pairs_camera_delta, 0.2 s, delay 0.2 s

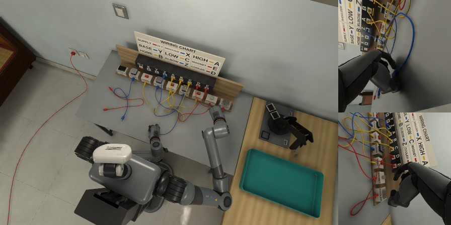R 292 2 1169, 43 -3 90, -41 -89 17, 16, tips 18 23 107, 26 69 109, 6 44 75, -13 40 67. L -123 130 1338, -47 4 88, -26 95 -18, 11, tips 17 -27 107, 26 -66 109, 6 -44 75, -13 -40 67. Base. Camera 2108, 0 -34 -94

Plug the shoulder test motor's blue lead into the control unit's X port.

R: position x=+0 y=+0 z=+0 thumb thumb_x=+0 thumb_y=-1 thumb_z=+0 index index_x=+0 index_y=+0 index_z=+0 middle middle_x=+0 middle_y=+0 middle_z=+0 ring ring_x=+0 ring_y=+0 ring_z=-1 | L: position x=+0 y=+1 z=+3 rotation rx=-0.2 ry=+0.1 rz=-0.1 grip=-6 thumb thumb_x=+1 thumb_y=-3 thumb_z=+0 index index_x=+0 index_y=+8 index_z=+0 middle middle_x=+0 middle_y=+0 middle_z=+0 ring ring_x=+0 ring_y=+0 ring_z=+0 | base forward=+0 left=+0 turn_left=+0.0
